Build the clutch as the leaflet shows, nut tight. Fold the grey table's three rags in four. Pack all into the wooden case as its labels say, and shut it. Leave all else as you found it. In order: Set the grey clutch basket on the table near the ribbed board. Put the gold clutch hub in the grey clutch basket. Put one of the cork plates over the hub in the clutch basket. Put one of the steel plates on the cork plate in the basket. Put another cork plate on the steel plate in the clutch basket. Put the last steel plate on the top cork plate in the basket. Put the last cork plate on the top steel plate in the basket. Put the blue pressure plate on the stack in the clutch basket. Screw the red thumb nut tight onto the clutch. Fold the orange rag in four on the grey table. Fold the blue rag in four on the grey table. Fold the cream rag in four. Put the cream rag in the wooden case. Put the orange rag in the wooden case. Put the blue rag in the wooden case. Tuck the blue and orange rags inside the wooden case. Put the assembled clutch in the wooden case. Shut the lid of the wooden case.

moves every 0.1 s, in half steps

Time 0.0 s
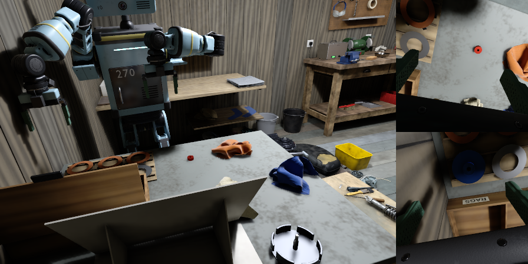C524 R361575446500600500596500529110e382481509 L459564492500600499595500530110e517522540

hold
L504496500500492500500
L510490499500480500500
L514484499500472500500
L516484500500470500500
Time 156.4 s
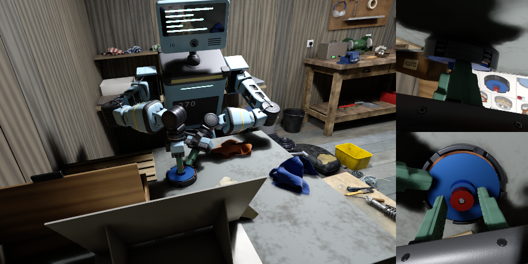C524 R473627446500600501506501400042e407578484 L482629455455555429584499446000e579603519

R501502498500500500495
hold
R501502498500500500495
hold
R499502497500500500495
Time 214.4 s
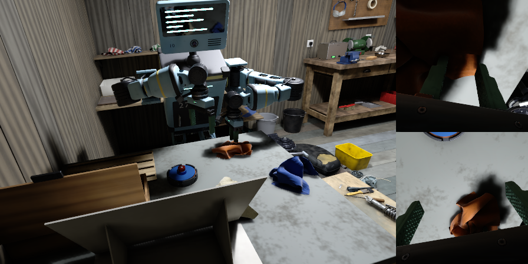C524 R497595467501600500439500579110e424557483 L537635512500600500473500596038e610578533

L500508500
L500510500
L500510500
L500508500
L500508500
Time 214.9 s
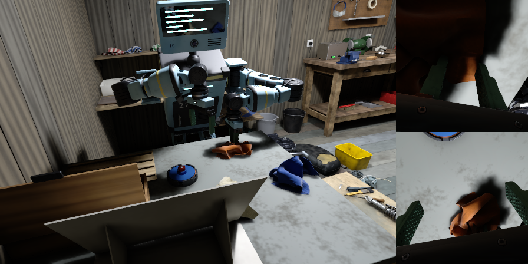C524 R497595467501600500439500579110e424557483 L537637512500600500473500596038e610579533

L499510502
L500500500
hold
hold
hold
hold
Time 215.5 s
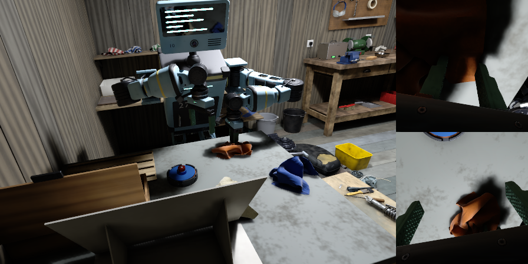C524 R497595467501600500439500579110e424557483 L537637512500600500473500596038e610579533

hold
hold
L499502502
L499504502
hold
L500504500502500501492
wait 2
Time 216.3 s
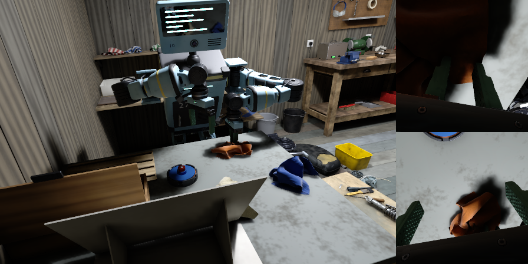C524 R497595467501600500439500579110e424557483 L537637512500600500473500596030e610580533

hold
L499506502500500500494
hold
L501504503
hold
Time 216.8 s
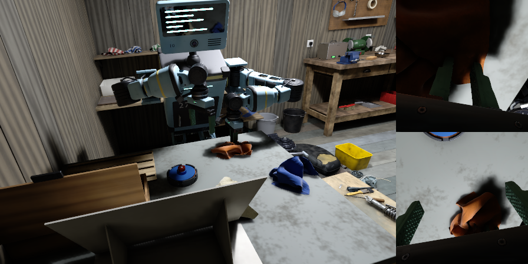C524 R497595467501600500439500579110e424557483 L537637512500600499473501596024e610580533

L499504502502500501494
hold
L501506503
hold
L501504503502500501493
hold
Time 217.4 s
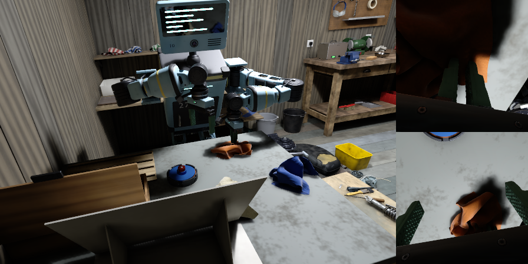C524 R497595467501600500439500579110e424557483 L537637512500600499473501596011e611580533

hold
L499506502
L499506502503500499497
L501504503503500499497
L501504503502502501497
hold
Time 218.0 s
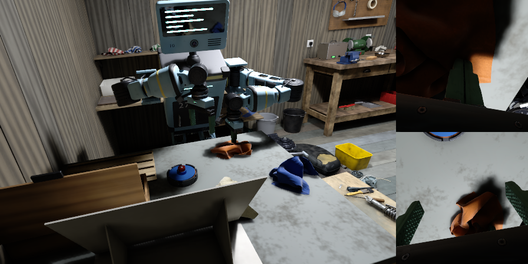C524 R497595467501600500439500579110e424557483 L537637512500600500473500596000e610580533

L499506502500500500508
hold
L500504500
hold
L500504500502500501495
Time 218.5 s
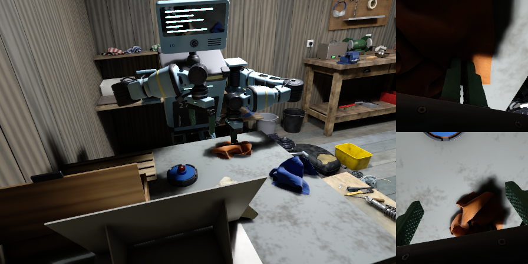C524 R497595467501600500439500579110e424557483 L536637512500600500473500596006e610580533

hold
hold
L502506501
hold
L500504500
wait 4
L500490500
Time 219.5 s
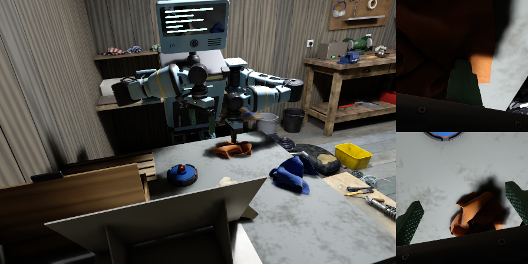C524 R497595467501600500439500579110e424557483 L536637512500600500473500596000e610580533

L500482500500500500540
L495476504500500500540
L491474509500500500540
L487472511500500500536
L487476511
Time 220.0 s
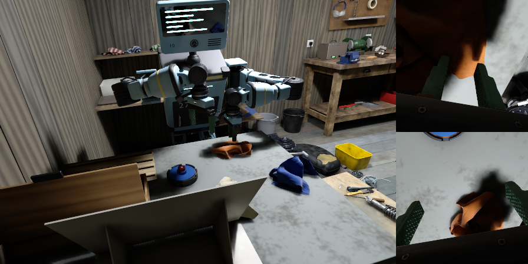C524 R497595467501600500439500579110e424557483 L535632513500600500473500596035e610577532

L493484505
hold
hold
hold
L499504502500516500492
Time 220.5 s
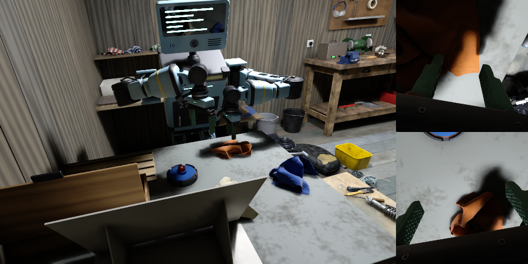C524 R497595467501600500439500579110e424557483 L534629514500600500473500596050e609576531

L498506504500532500500
L496506503500536500500
L496506503500536500500
L497506501500538500500
L499506502500538500500e501492498
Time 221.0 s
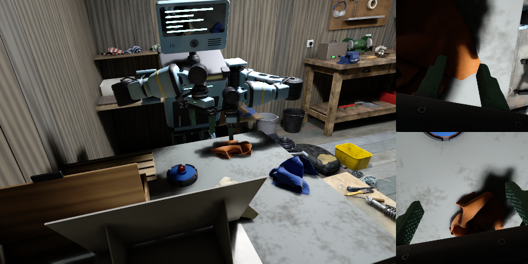C524 R497595467501600500439500579110e424557483 L533631515500600500509500600042e608577531

L498506504498538499500
L496504503500536500500
L496504503500536500500
L497506501499536502500
L499506502499538502500
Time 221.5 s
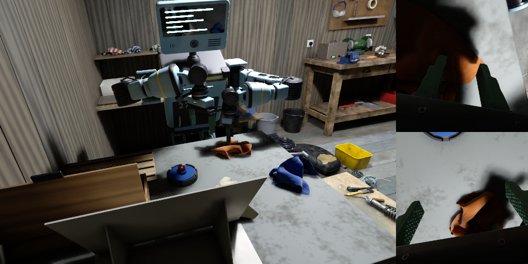C524 R497595467501600500439500579110e424557483 L532632516500600500542500591042e608577530

L499506502500538500500
L496506503500538500500
L496506503500536500500
L498506504500536500500
L498506504500536500500
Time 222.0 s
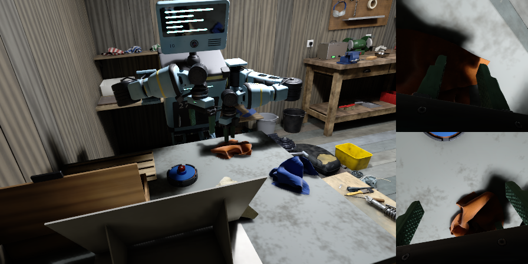C524 R497595467501600500439500579110e424557482 L532634516500600500571500571042e607577530

L496506503500536500500
L496506503500534500500e501494498
L497504501500522500500
hold
L500500500
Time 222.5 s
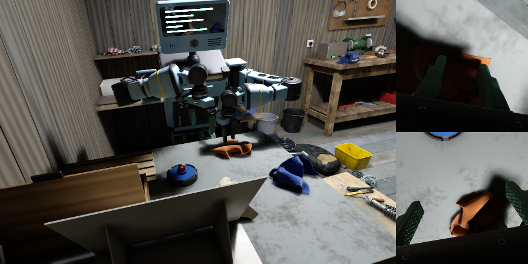C524 R497595467501600500439500579110e424557483 L531635517500600500583500555042e607577529

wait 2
L500502500
L501506498
L501510498
L500508500
L500508500
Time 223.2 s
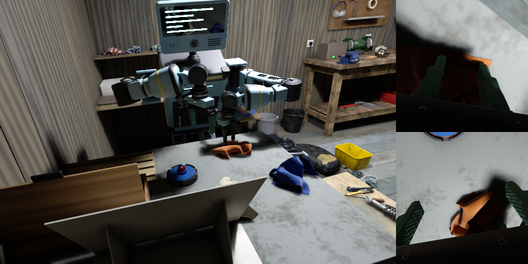C524 R497595467501600500439500579110e424557483 L531636516500600500583500555042e607578529

L500508500
L502508501
L500508500
L500500500
hold
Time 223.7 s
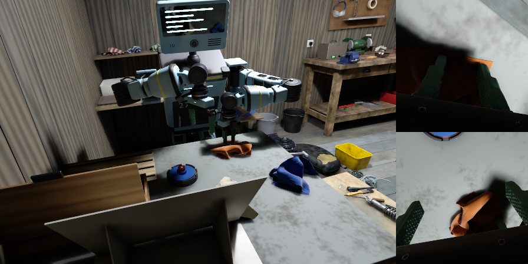C524 R497595467501600500439500579110e424557483 L531637517500600500583500555042e607579529

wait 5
L500502500
L500504500
L500506500
L500506500500500500492
hold
hold
hold
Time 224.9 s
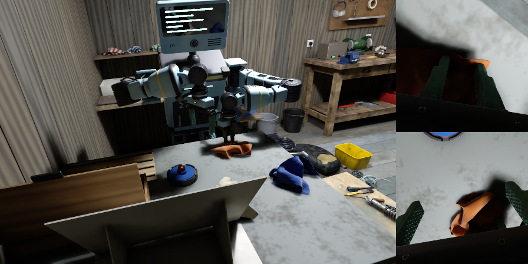C524 R497595467501600500439500579110e424557483 L531637516500600499583500555034e607579529

L502506501500500500493
hold
L502506501500500500493
hold
L500506500500500500493
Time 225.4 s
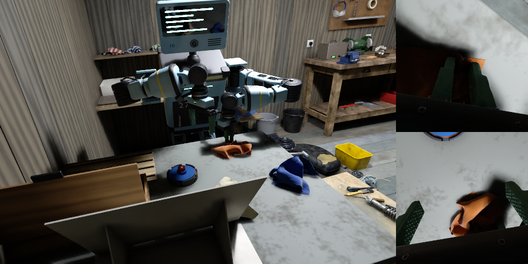C524 R497595467501600500439500579110e424557483 L531637516500600499583500555020e607579530

hold
L500506500502500501495
hold
L502506501500500500495
hold
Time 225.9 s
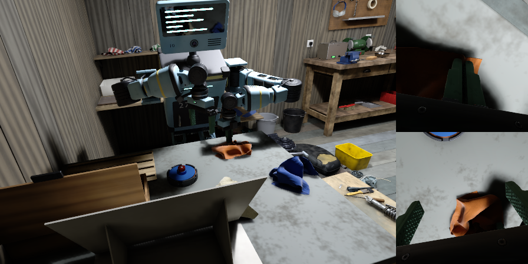C524 R497595467501600500439500579110e424557483 L531637516500600499583501555003e607579530

hold
hold
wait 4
R504514505500496500460 L502492501
R509526509500490500460 L502476501
R511532513500488500460 L500468500
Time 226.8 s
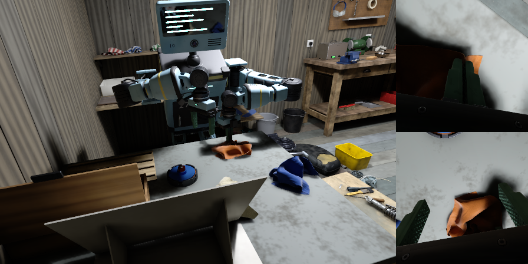C524 R499599469501600500436500577086e424558482 L531634517500600499583501555003e607578530

R510530515500488500460 L502464501
R510532515500488500471 L509462500500498500500
R509532512500488500500 L519460499501494498500
R509530512500488500500 L522460501503492499500
R511532513500488500500 L522458501502490501500
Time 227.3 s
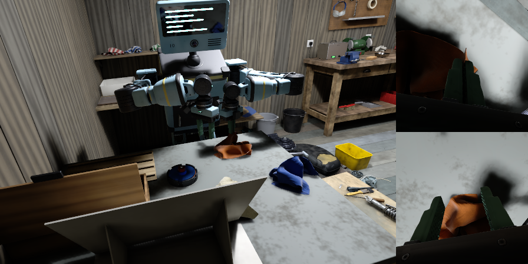C524 R501607472501600500428500569050e425562482 L535624517500600500581500559003e610572532

R510532515500488500500 L522460501500490500500
R508532514499488502500 L523460499500492500500
R509530512500490500500 L523460499501492498500
R509528512500490500500 L523458499501492498500e513470518
R505518507 L522458501502492501500
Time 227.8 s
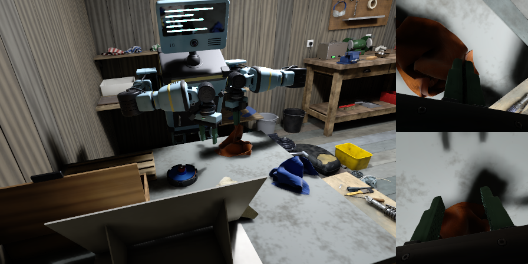C524 R504615476500600500421500561050e427567481 L541612517500600500576500565003e614565537

R503506504500498500500 L521462500502492501500
R502502501 L513478500
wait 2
L500500500
hold
R501500503500500500540
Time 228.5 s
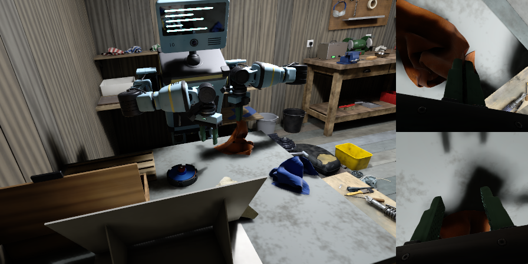C524 R504616476500600500421500561050e428567481 L544608517500600501574499567003e616563540

R509500516500500500540
R518500530500500500540
R523500538500498500540
R524500536500500500540
R515500522500500500540
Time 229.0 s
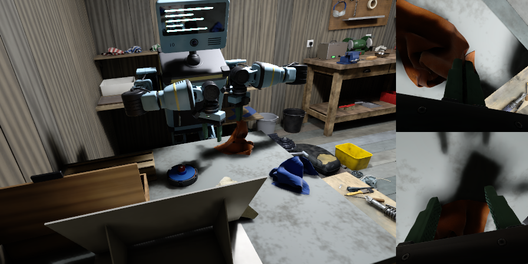C524 R508616483500600500421500561067e432567482 L544608517500600501574499567003e616563540

R503500506500500500532
hold
R500500500
hold
hold
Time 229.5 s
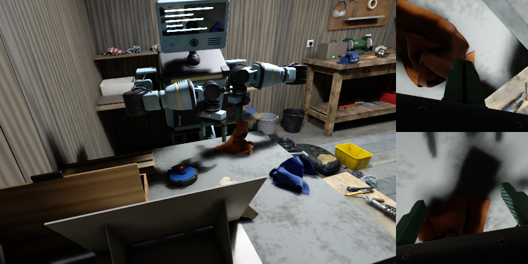C524 R509616484500600500421500561099e433567482 L544608517500600501574499567003e616563540

hold
R507514513500512500460 L511516504500506500500
R513526526500526500460 L522530510500514500500
R518532530500532500460 L527536513499516502500
R518532530500532500460 L526536512497516501500
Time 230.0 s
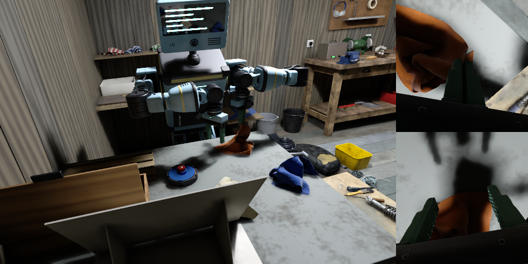C524 R512621489500600500433500574060e435569482 L548614519500600500580500560003e619566544

R516534529502532501500 L525536509498518499500
R516532529501532498500 L525536509500518500500
R516532529501532498500 L526536512500516500500
R514530528500528500500 L524534511500516500500
R511518517500518500500 L514520508
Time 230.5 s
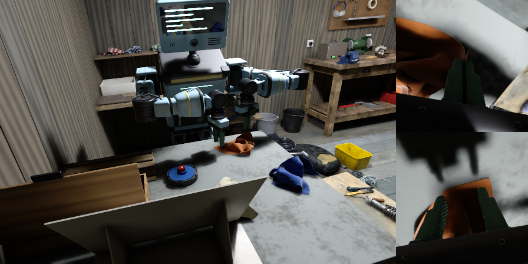C524 R516629497500600500456500590042e440574483 L555624521500600500588500547003e624572552

L505506503500504500500
R500500500
hold
R499502502500498500496
R502514505500496500500
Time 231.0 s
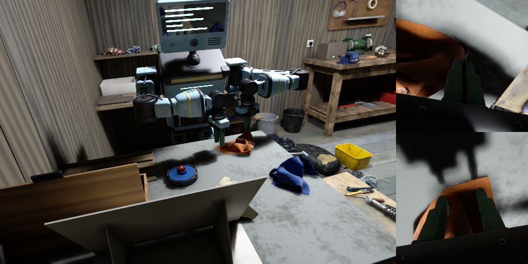C524 R516630497500600500456500590038e441575483 L555624522500600500589500546003e625572553

R501526510500494500500
R502530513499494502500
R500528512499494502500
R500518509
hold
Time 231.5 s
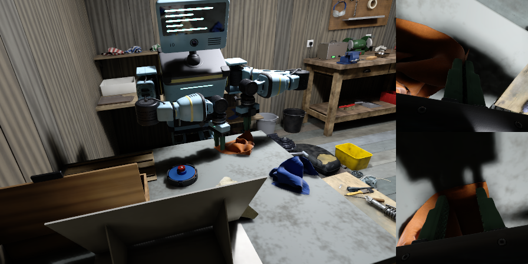C524 R517636500500600500453500588038e442578483 L555624522500600500589500547003e625572553

R500502500
hold
hold
R500502500
R500506500
R500508500
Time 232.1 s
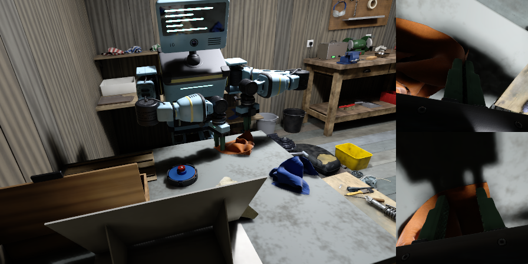C524 R516637500500600500453500588038e442579483 L555624522500600500589500547003e625572553

R501508498
R500508500
R500508500
R500508500
R500500500
hold
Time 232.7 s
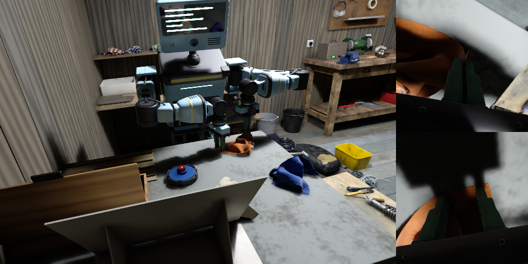C524 R517638499500600500453500588037e442579483 L555624522500600500589500547003e625572553

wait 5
R500504500
R500506500
R500508500
R500508500500498500492
R500506500
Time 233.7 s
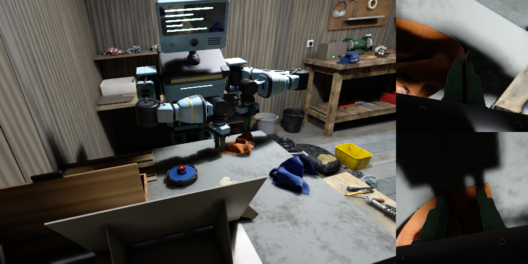C524 R517638499500600500452500588038e442579483 L555624522500600500589500547003e625572553

R500506500500500500500
hold
hold
hold
hold
hold
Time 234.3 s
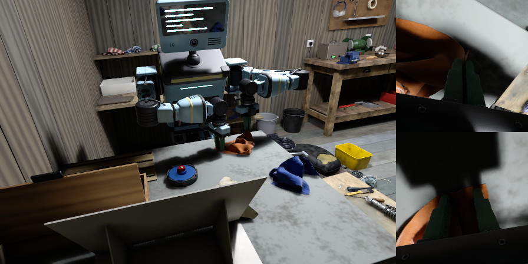C524 R517638499500600500452500588030e442579483 L555624522500600500589500547003e625572553

R500506500500500500495
hold
hold
hold
R498506499500500500493
hold
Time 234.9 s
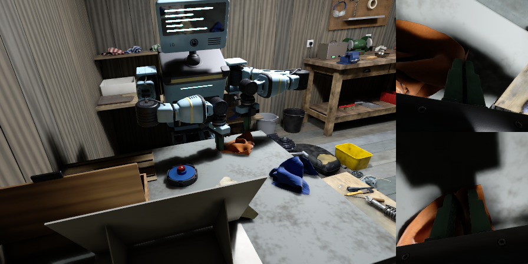C524 R517638500500600500452500588018e442579483 L555624522500600500589500547003e625572553

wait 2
R500506500500502500493
hold
R500508500
hold
R498506499500500500496
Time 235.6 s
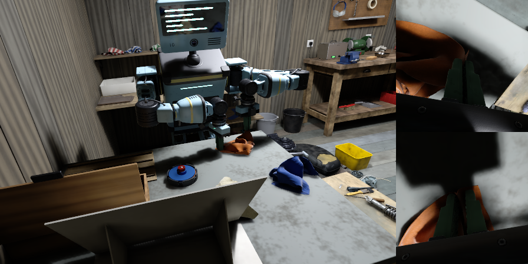C524 R517638500500600500453500588011e442580483 L555624522500600500589500547003e625572553

hold
R500506500500500500495
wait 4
R499508502
hold
hold
R499506502
hold
hold
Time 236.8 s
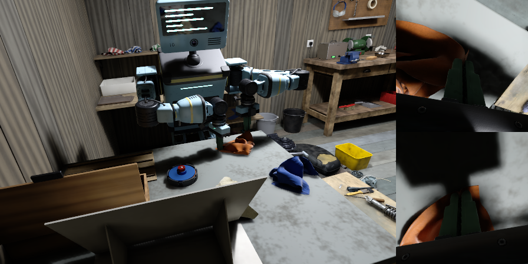C524 R517638499500600500453500588002e442580483 L555624522500600500589500547003e625572553

R494484499501496503500 L501486494500504500500
R489462499501494503500 L503472490500508500500
R490446497500494500500 L504464489500508500500
R491444500500494500500 L503466490500508500500
R492446498500494500500 L502466488500508500500
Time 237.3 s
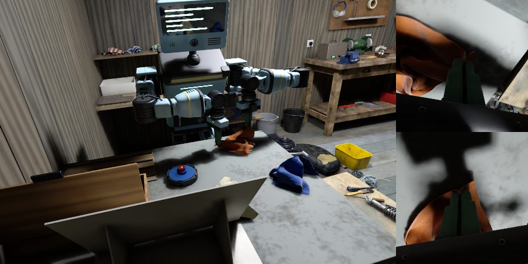C524 R515628499500600500449500586002e440574483 L555617519500600500591500542003e624569552

R491444495500494500500 L503464486500508500500
R493440487 L505456478500508500500
R497434480 L506450469500506500500
R499432477 L505446462500504500500
R499432477 L505446462500504500500e487472482
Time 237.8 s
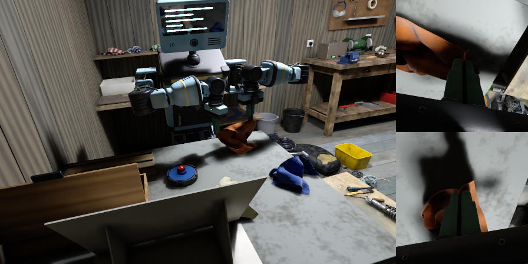C524 R513612495500600500446500584002e438566482 L557605513500600500593500536003e623565549

R500430475e500450504 L505444462500506500500e487468482
R500430475e499436506 L506446464
R500432475499498502500e498428512 L504446463500504500500
R499432477e497430514 L505446462500506500500e483460486
R499432477500500500500e498436517 L505446462e484448491
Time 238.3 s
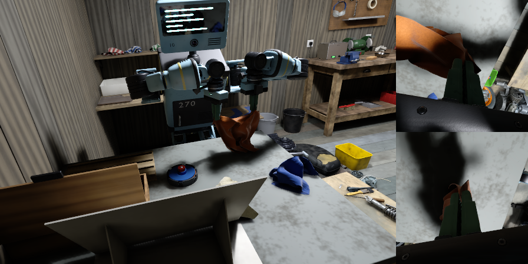C524 R513593489499600500446499584002e438549485 L558590503500600501595500532003e619556545

R501430473e498436520 L506444460498504499500e481446492
R507446458496502498500e507454517 L511454451495504497500e482460490
R514456441492504498500 L515460440492502498500e479464489
R515464435490504497500 L516464433490500497500e477464488
R516464433490504497500 L516464433490500497500e476470485
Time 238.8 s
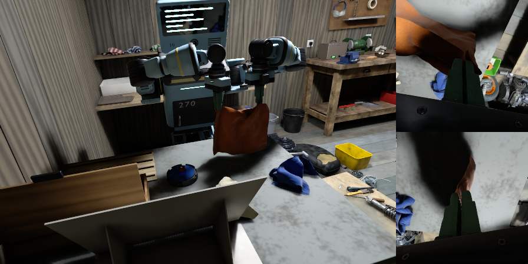C524 R515580478500600497448502585002e440539489 L561578490501600497595500530003e613544542

R516462433489504496500 L516462433489500496500
R516464433489506496500 L516464433490500497500
R516462433491506495500 L514462432490500497500
R514462432491504495500 L516464433490500497500
R513464434489504496500 L516464433489500496500
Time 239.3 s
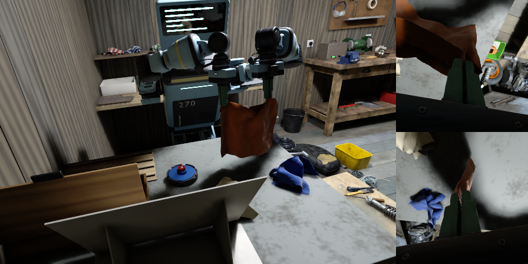C524 R519568458504599489452512587002e449535492 L565567471504599488595500530003e605540535

R515466440490504497500 L515466440490500497500
R509478462494502499500 L508478464
L503492486496500498500
R501500498
hold
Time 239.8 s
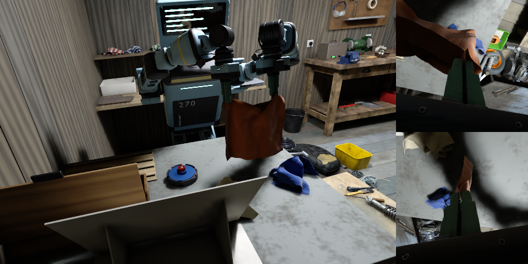C524 R521564450504599484454516587002e455534495 L567562462506599484595500530003e601538532

hold
hold
hold
hold
hold
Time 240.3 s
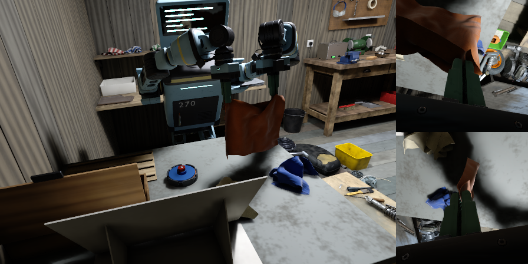C524 R521564450504599484454516587002e455534495 L567562462506598484595500530003e601538532

hold
hold
hold
hold
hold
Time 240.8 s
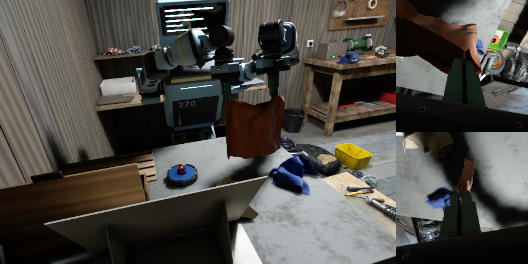C524 R521564450504599484454516587002e455534495 L567562462506598484595500530003e601538532

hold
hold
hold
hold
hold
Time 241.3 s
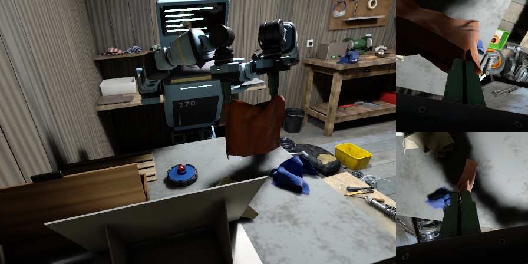C524 R521564450504599484454516587002e455534495 L567562462506598484595500530003e601538532

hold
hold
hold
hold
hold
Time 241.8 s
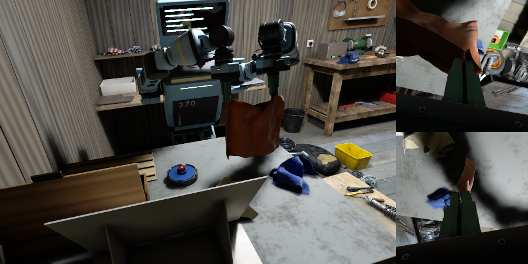C524 R521564450504599484454516587002e455534495 L567562462506598484595500530003e601538532

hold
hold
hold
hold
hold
